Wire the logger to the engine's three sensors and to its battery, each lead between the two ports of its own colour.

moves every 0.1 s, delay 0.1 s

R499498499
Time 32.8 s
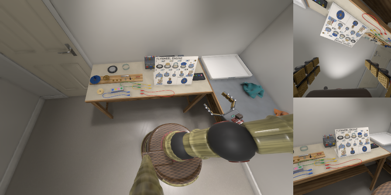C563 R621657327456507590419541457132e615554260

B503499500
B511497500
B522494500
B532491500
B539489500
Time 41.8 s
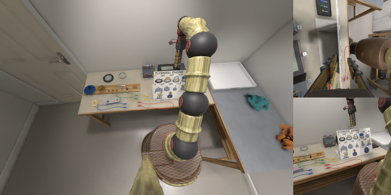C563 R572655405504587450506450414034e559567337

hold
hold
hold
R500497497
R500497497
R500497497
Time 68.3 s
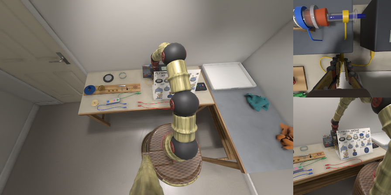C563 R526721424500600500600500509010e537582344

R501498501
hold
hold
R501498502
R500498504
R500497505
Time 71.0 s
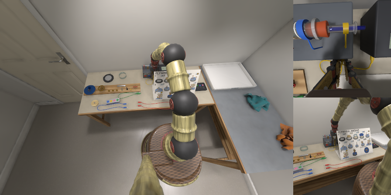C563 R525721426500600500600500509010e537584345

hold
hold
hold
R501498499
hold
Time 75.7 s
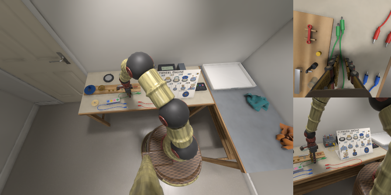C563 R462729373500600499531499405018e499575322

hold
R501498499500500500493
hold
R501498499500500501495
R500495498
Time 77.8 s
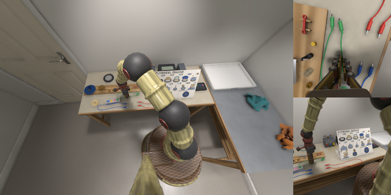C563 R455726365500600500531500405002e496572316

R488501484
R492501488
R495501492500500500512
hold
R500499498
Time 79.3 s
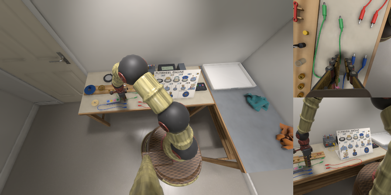C563 R451725360500600500533499406015e495570313

R527495515500490500500
R530497517500489500500
R529499517501489500500
R525499515501490500500
R520500511500492499500
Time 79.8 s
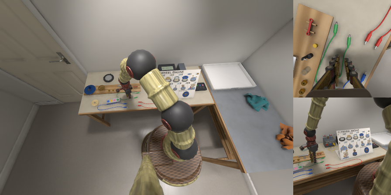C563 R465724368500600500550500413019e503569318

R514500507500495499500
R508499503
R503498500501499500500
hold
hold
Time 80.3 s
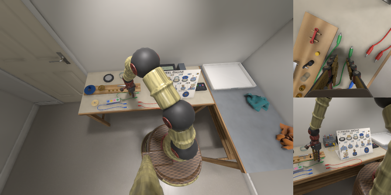C563 R469724371500600500555500417026e505569319

R506499494500509500500
R512500489500518500500
R514500488500518501500
R511499490500514501500
R506499494
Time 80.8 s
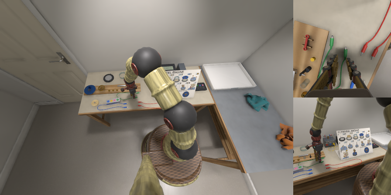C563 R473725367500600500537500407026e507567318

hold
R500499500500500499500
hold
hold
hold
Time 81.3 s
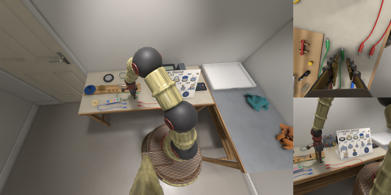C563 R474725367501600500533500406026e506567318

R503500499
R504502499
R504503499500499500500
R504503500
R503503500
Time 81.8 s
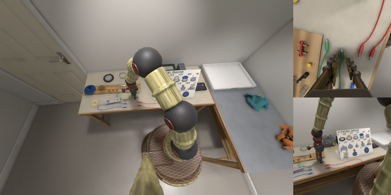C563 R475727367501600500534500406026e506568319

R502503499
R501503499
R500503499
R500503499
R501502499
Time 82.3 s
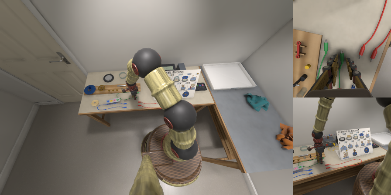C563 R475729367501600500534500406026e506570320

R502501499
R501498499
hold
hold
hold
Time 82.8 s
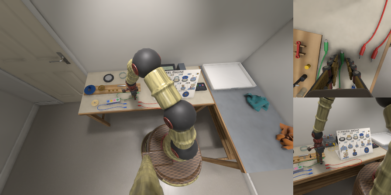C563 R475729367501600500534500406026e506570320

hold
hold
R502498499500500501474
hold
hold
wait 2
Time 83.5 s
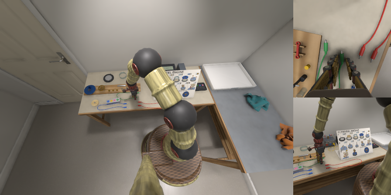C563 R475729367500600500534500406013e506570320

hold
hold
hold
hold
hold
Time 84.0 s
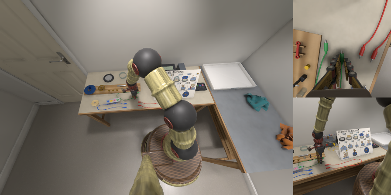C563 R475729367500600500534500406010e506570320

R501496500
R501491499
R501484499
R500477499
R500474499
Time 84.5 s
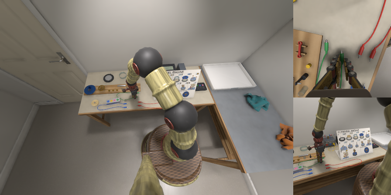C563 R475725366500600500534500406010e508566317

R501475499
R501482499
R501490500
hold
hold
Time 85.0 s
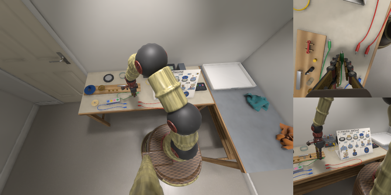C563 R475717367500600500534500406010e510562314

hold
R510498503
R521498508500499500500
R536497518500497500500
R547497527500495500500
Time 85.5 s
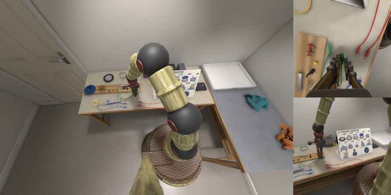C563 R481717369500600499535500406010e514562317

R548497534500492500500
R543498538501491499500
R532498542501491499500
R523497546501490499500
R517496551501490499500
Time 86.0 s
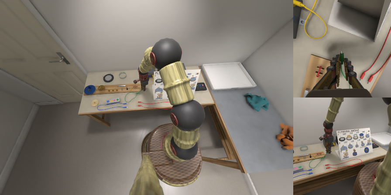C563 R501716389499600499548500412010e524566327

R517496552501490499500
R524495547501490500500
R535494538501491500500
R548491528501493500500
R558491520501495500500
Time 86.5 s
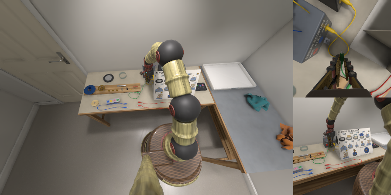C563 R515715412500600499563499422010e534573336

R565493515501497500500
R568496513
R569498512
R569499510
R569500509
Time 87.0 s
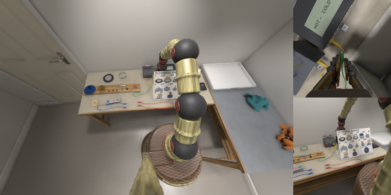C563 R549713420499600499566500424010e551575340

R569500509
R569500509
R568502509
R567504510501498498500
R562507509501493498500
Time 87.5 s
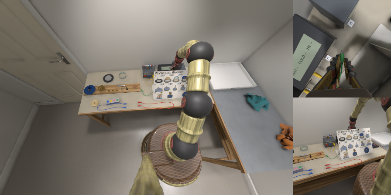C563 R584714425499600499566500425010e570582343

R547507508501478499500
R532506506501463499500
R520506504501457498500
R515506503501459498500
R512505502500465499500
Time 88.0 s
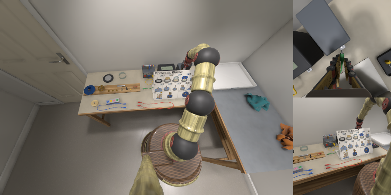C563 R604719428500600500595500468010e578590345

R510504502500472500500
R506503502500479500500
R503502500500485499500
R501499500501492499500
hold
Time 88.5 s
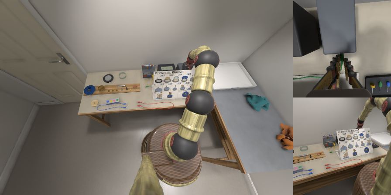C563 R608722429500600500600500509010e580593346

hold
hold
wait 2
R498498498
hold
hold
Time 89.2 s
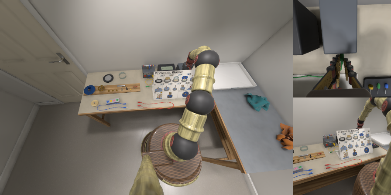C563 R608722429500600500600500509010e580592346

hold
R499497499
R498496499
R498496501
R498497503
R499498504
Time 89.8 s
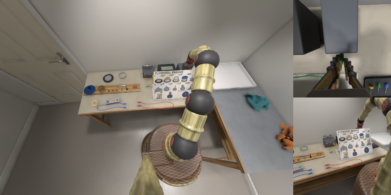C563 R608721430500600500600500509010e580593346

R499498504
R499498503
hold
R499498501
hold
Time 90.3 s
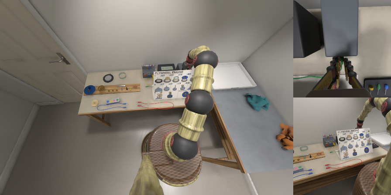C563 R608721432500600500600500510010e580594347

hold
R499497503
R499496505
R498496506
R498495507501500500500
R498494509
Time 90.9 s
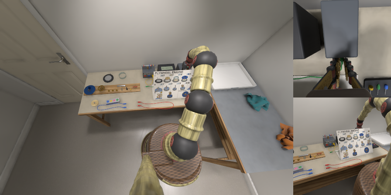C563 R608721433500600498600500509010e580596348

R498494510
R498493510
R498493510
hold
hold
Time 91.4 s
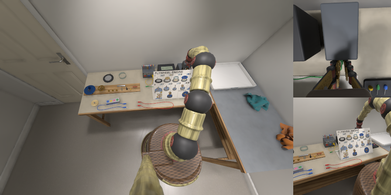C563 R607721434500600497600500510010e580598350

R499495505
R499497500
R499498498
R499498496
hold
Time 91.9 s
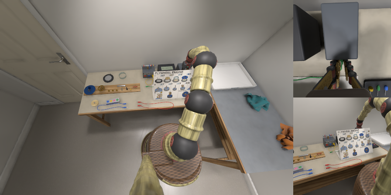C563 R608721433500600500600500510010e580595347

hold
R499498498
R499498500500500500516
hold
hold
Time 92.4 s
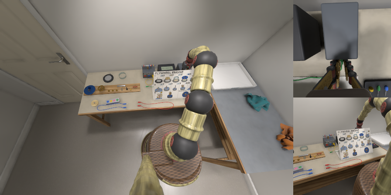C563 R608721433500600500600500509010e580595347

hold
hold
hold
hold
hold
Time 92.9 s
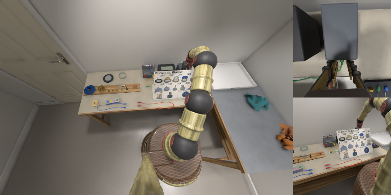C563 R608721433500600500600500509026e580595347

R499496498
R499487498
R497475499
R492460499500497500500
R485452497501493500500
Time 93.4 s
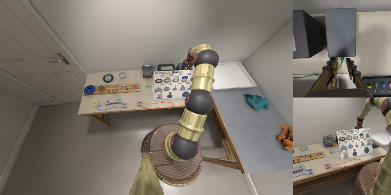C563 R606713433500600500599500511026e578589345

R473452496503488499500
R460459494506485498500
R447469493508481497500
R438476493510477497500
R433486492509474497500
